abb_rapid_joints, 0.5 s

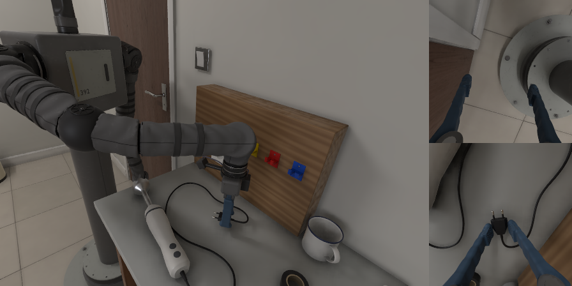R joints 78 13 -82 48 -135 105 -6, 682 -128 864, -1 -1 -100, -15 99 -1, 33. L joints -17 5 -11 36 0 -13 0, 63 254 284, 12 0 -99, -32 -95 -4, 124. Camera 784 -581 1338, -29 84 -46, 93 36 7
T_ROB_R: MoveAbsJ [77.8,12.8,-82.1,48.4,-135.4,104.9,-6.2], vmax, fine, tool0;
T_ROB_R: g_MoveTo 33.5;
T_ROB_L: MoveAbsJ [-17.2,4.6,-11.5,35.5,0.0,-12.6,0.0], vmax, fine, tool0;
T_ROB_L: g_MoveTo 124.0;

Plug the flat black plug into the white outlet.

T_ROB_R: MoveAbsJ [78.4,18.7,-74.9,71.4,-144.2,119.6,56.0], vmax, fine, tool0;
T_ROB_R: g_MoveTo 24.5;
